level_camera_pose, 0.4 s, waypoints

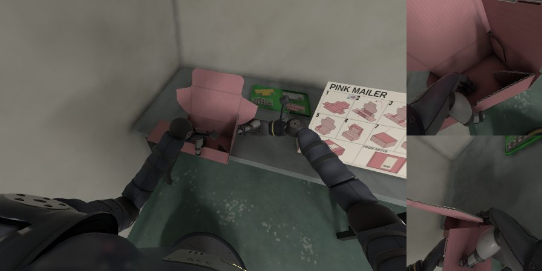R 137 490 439, -98 17 -13, -2 57 82, 96, tips 16 -10 123, 21 106 124, 4 106 126, -12 109 121, -28 102 103. L -8 562 382, 10 98 -16, -27 -13 -95, 57, tips 15 -10 124, 21 -81 125, 4 -83 124, -12 -78 121, -27 -80 110. Base. Head 16 51. Camera 584, 0 78 63, 100 0 0
R534622360402517487498557582096t500500500i500500500m500500500r500500500l500500500 L498641346510598484473487405057t500500500i500500500m500500500r500500500l500500500 B500500500 E500500

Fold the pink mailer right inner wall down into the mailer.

R527624361401511495502550586091t501506502i500496501m500495500r500490501l499500500 L498642345509598481472484405057t500499500m500500501
